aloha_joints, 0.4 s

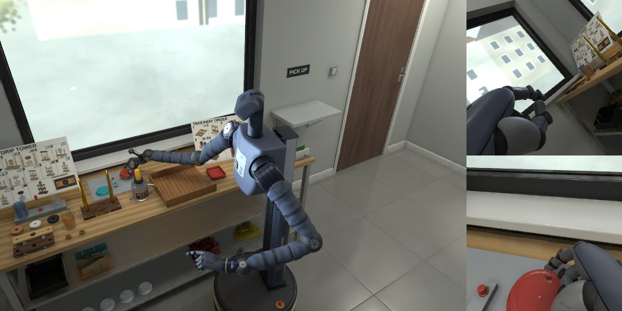R joints 33 30 10 53 -1 -45 77, 667 -610 862, 61 9 -79, 15 -99 0, 53, tips 15 0 125, 15 92 126, 6 44 64, -10 41 57, -21 41 52. L joints -33 34 5 111 -39 23 64, 418 264 862, 67 -34 -66, -56 36 -75, 0, tips 33 -78 94, 28 -110 121, 6 -40 64, -10 -37 59, -22 -38 54. Torso joints 739. Base. Camera 595 1273 2041, -28 -81 -51, -95 32 1
[-0.574, 0.587, 0.085, 1.935, -0.676, 0.394, 1.117, 0.00, 0.033, -0.078, 0.094, 0.028, -0.110, 0.121, 0.006, -0.040, 0.064, -0.010, -0.037, 0.059, -0.022, -0.038, 0.054, 0.574, 0.515, 0.178, 0.932, -0.021, -0.787, 1.351, 0.55, 0.015, 0.000, 0.125, 0.015, 0.092, 0.126, 0.006, 0.044, 0.064, -0.010, 0.041, 0.057, -0.021, 0.041, 0.052, 0.739, 0.000, 0.000, 0.000]

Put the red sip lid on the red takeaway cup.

[-0.574, 0.588, 0.085, 1.936, -0.676, 0.393, 1.118, 0.00, 0.033, -0.077, 0.095, 0.028, -0.111, 0.121, 0.006, -0.040, 0.064, -0.010, -0.038, 0.058, -0.022, -0.038, 0.054, 0.254, 0.645, 0.287, 1.430, 0.305, -1.006, 1.198, 0.39, 0.015, 0.010, 0.126, 0.015, 0.082, 0.126, 0.006, 0.045, 0.063, -0.010, 0.042, 0.056, -0.021, 0.041, 0.051, 0.739, 0.000, 0.000, 0.000]
